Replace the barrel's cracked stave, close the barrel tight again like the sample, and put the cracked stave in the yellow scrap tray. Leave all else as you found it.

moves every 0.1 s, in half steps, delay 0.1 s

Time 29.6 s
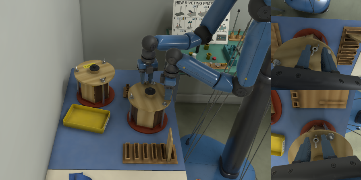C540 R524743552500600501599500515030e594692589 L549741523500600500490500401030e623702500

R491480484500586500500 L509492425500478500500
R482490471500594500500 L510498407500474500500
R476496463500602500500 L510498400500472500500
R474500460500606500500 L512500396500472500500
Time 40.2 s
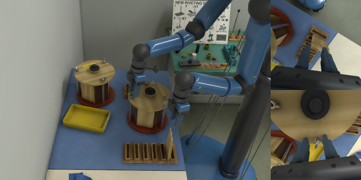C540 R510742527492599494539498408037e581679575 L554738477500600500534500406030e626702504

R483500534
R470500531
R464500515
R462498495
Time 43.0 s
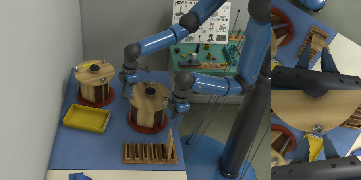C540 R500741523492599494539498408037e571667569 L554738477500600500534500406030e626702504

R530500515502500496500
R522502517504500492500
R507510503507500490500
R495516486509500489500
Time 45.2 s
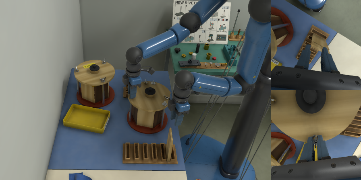C540 R506743524500600500538500408014e570665567 L554738477500600500534500406030e626702504

hold
hold
R500490500501506502500
R502482503500510500500
R503488515500514500500
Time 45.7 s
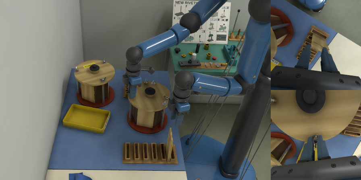C540 R506742524500600500537500407014e571665567 L554738477500600500534500406030e626702504

R504498529500520500500
R504504541500522500500
R504508544500524500500
R504514529500520500500
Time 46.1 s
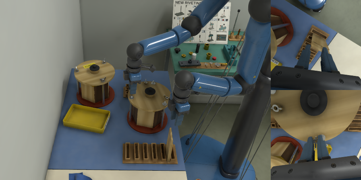C540 R507741529500600500524500403014e574672572 L554738477500600500534500406030e626702504

R502516513500512500500
R501516504500510500500
R500514500500508500517
R499508498500504500500
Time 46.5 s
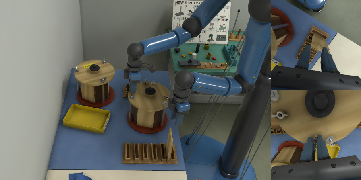C540 R507744534500600500512500401014e575674575 L554738477500600500534500406030e626702504

hold
hold
hold
hold
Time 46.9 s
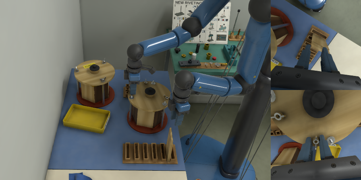C540 R507745534500600500510500400029e575674575 L554738477500600500534500406030e626702504

hold
hold
R503486500500498500500
R504472499500496500500
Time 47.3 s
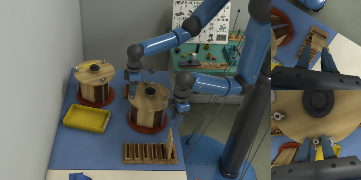C540 R507745533500600500510500400031e575674575 L554738477500600500534500406030e626702504

R509456499500492500500
R516446498500488500540
R538460495500486500540
R560480492502486499540
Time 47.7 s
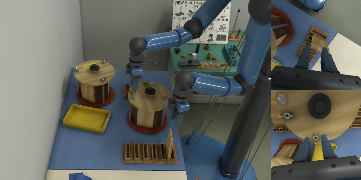C540 R510735533499600499517499401031e577677575 L554738477500600500534500406030e626702504

R575494491502486499540
R576498490500486500540
R559500493500490500526
R537500496502494499500
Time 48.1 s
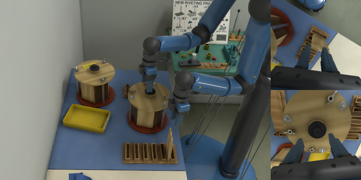C540 R526734531499600500527500404074e589685578 L554738477500600500534500406030e626702504

R516502498
hold
R498500501499500498500
hold
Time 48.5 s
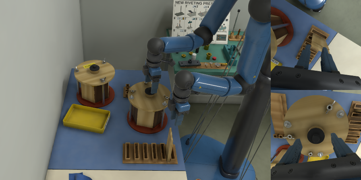C540 R529734531500600500529500404078e592687578 L554738477500600500534500406030e626702504

hold
R502510499
R502524499
R500538500
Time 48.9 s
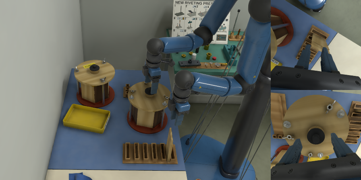C540 R529735531500600500529500404078e592687579 L554738477500600500534500406030e626702504

R500546500
R500540500
R500528500
R500514500
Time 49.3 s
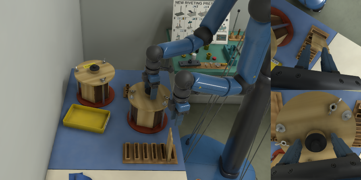C540 R529744531500600500529500404078e592688579 L554738477500600500534500406030e626702504

hold
hold
R500498500500500500460
R500498500500500500460
R500500500500500500460
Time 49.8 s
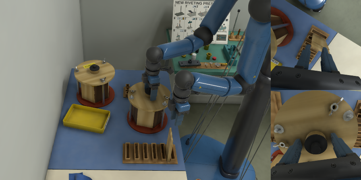C540 R529745531500600500529500404078e592688579 L554738477500600500534500406030e626702504

R500500500500500500460
R500500500500500500460
R500498500500500500490
R500498500500500500490
R500498500500500500490
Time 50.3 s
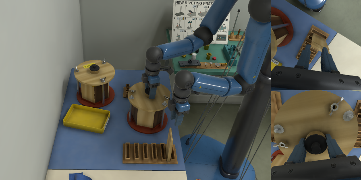C540 R529746531500600500529500404052e592688579 L554738477500600500534500406030e626702504

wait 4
R502492499
R502484499
R500470500
R501460502
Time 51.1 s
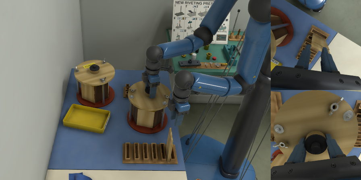C540 R529743530500600500529500404052e592688579 L554738477500600500534500406030e626702504

R501460504
R501468512
R502482528
R503494547
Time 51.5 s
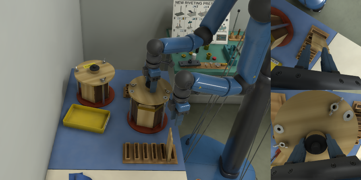C540 R529736532500600500529500404052e592688579 L554738477500600500534500406030e626702504

R503498564
R505498580
R505498594
R507498603
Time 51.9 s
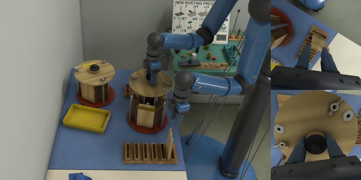C540 R530736548500600500529499404052e596692587 L554738477500600500534500406030e626702504

R506498606
R505500604
R504500600
R507500593
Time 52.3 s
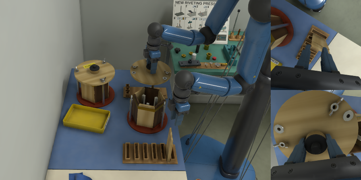C540 R531736571500600499529499404052e603697597 L554738477500600500534500406030e626702504

R505504577
R504510561
R503518549501500502500
R501524543
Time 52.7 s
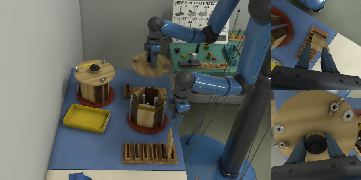C540 R532738587500600500529499404052e607699603 L554738477500600500534500406030e626702504

R502528540
R502530538
R502532538
R503532539
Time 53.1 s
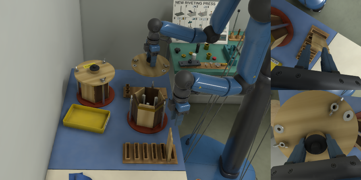C540 R532745596500600500529500404052e610700606 L554738477500600500534500406030e626702504

R503532539
R504532537
R504532537
R502532538
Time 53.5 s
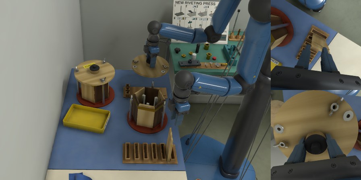C540 R533752605500600500529500404052e612700608 L554738477500600500534500406030e626702504

R500532539
R503530539
R503530539
R503532539
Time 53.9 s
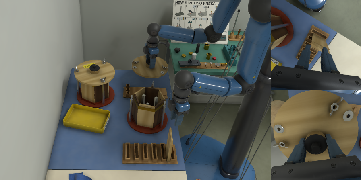C540 R533760614500600500529500404052e613700609 L554738477500600500534500406030e626702504

R502532538
R501532533
R502532528
R501530519
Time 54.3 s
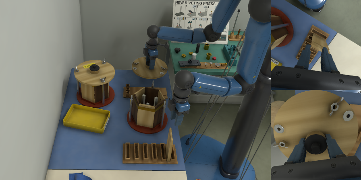C540 R534768622500600500529500404052e613700611 L554738477500600500534500406030e626702504

R501528512
R500528507
R501530502
R502532499
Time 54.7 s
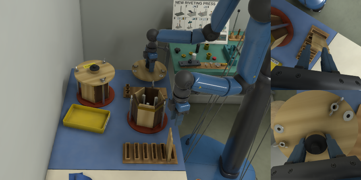C540 R534775624500600500529500404052e611700612 L554738477500600500534500406030e626702504

R502530499
R501524502
R500518500
R500512500500500500522
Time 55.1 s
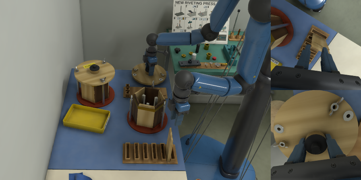C540 R534782624500600500529500404052e610699612 L554738477500600500534500406030e626702504

R500506500
hold
hold
hold
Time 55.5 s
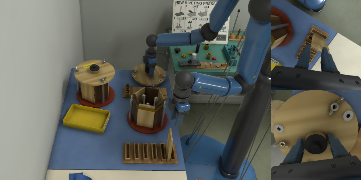C540 R534783624500600500529500404072e609699612 L554738477500600500534500406030e626702504

hold
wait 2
R500488500500498500500
R500472500500496500500
R500452500500494500500
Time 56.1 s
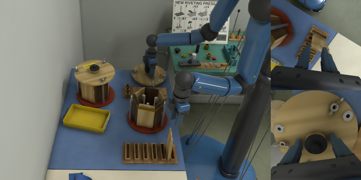C540 R534782624500600500530500405074e609699612 L554738477500600500534500406030e626702504

R499434496500492500500
R496424481500490500500
R495418465500488500500
R491412453500486500500
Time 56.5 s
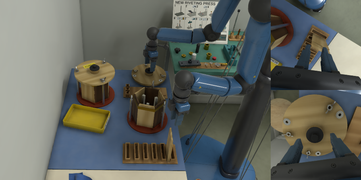C540 R533769623500600500535500407074e612700611 L554738477500600500534500406030e626702504

R488410448499486498500
R486410446499486498500
R487414443500486500460
R487438436500486500460
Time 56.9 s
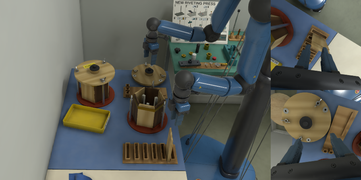C540 R531749611500600500545500411074e611700609 L554738477500600500534500406030e626702504

R485462427499488498460
R482482412499488498460
R478494400500486500467
R478500396500486500500
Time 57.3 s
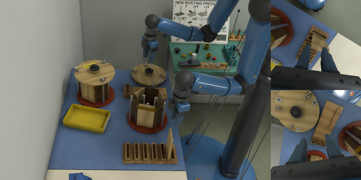C540 R528739595500600500554500416041e605698605 L554738477500600500534500406030e626702504

R477500394500486500500
R477500394498486501500
R478500396497486500500
R479504397499486498500
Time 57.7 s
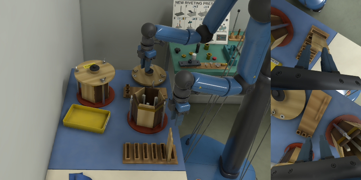C540 R523739571500600501563501422023e597695597 L554738477500600500534500406030e626702504

R478510400500486500500
R480520413498488501500
R485526427498490501500
R490522451498492501500
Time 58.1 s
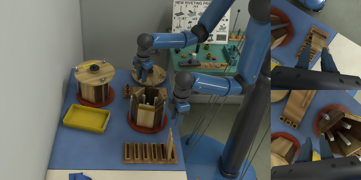C540 R518742550500600501571500429023e588688586 L554738477500600500534500406030e626702504

R493514473
R498506490498498501500
R500500497
R500500500
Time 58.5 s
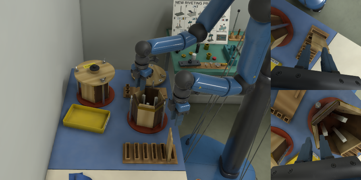C540 R516746542500600500573500432023e586685582 L554738477500600500534500406030e626702504

hold
hold
R498508501
R498520504
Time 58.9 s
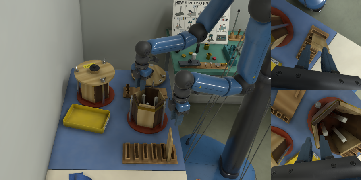C540 R516746542500600500573500432023e586685582 L554738477500600500534500406030e626702504

R500532503
R500538500
R500532500
R500522500
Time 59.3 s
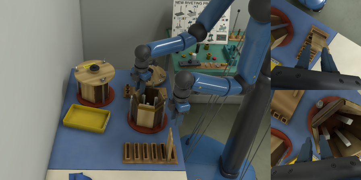C540 R516752542500600500573500432023e585685582 L554738477500600500534500406030e626702504

R500512500
hold
hold
R501498502500502500478
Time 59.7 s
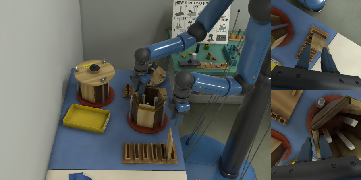C540 R516755542500600500573500432023e585685582 L554738477500600500534500406030e626702504

hold
R500500500500500500500
hold
hold
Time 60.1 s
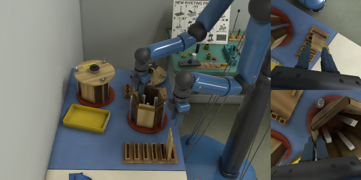C540 R516755542500600500573500432011e585685582 L554738477500600500534500406030e626702504

hold
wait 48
R500490500
R500478500
R499466498
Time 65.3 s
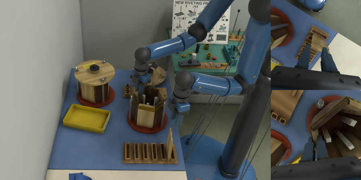C540 R516754542500600500573500432011e585685582 L554738477500600500534500406030e626702504

R502460499
R502462499
R500472500
R500484500
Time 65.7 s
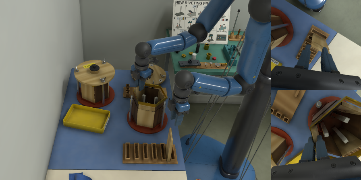C540 R516747542500600500573500432011e586685582 L554738477500600500534500406030e626702504

hold
hold
hold
hold
hold
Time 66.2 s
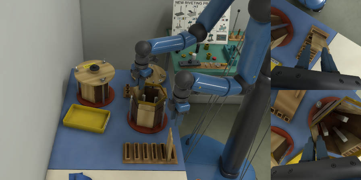C540 R516746542500600500573500432011e586685582 L554738477500600500534500406030e626702504

hold
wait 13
R500488503
R496472505
R493450507
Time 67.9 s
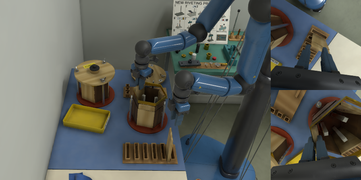C540 R516745543500600500573500432011e585685582 L554738477500600500534500406030e626702504

R491430509
R493414505
R495406503
R497404502498500504500
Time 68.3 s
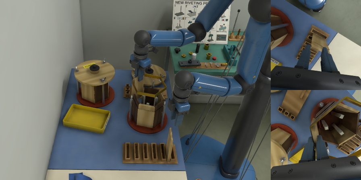C540 R514731544500600500573500432011e584684582 L554738477500600500534500406030e626702504

R494404502494500512500 L501500502500502500492
R493416507489500520500 L499500513500510500500
R491434521488500521500 L497500527500520500500
R487456548491500519500 L492500552500538500500
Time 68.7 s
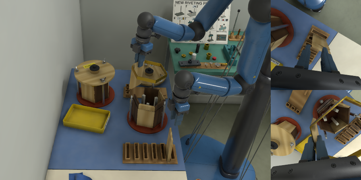C540 R513710545490599495573504432011e583684583 L554738478500600500531500405030e627702504

R484476575496500515500 L489500574500556500500
R481488594500502510500 L484502592500572500500
R481492604501502509500 L482504603500580500500
R481492604503500508500 L482504606502582499500
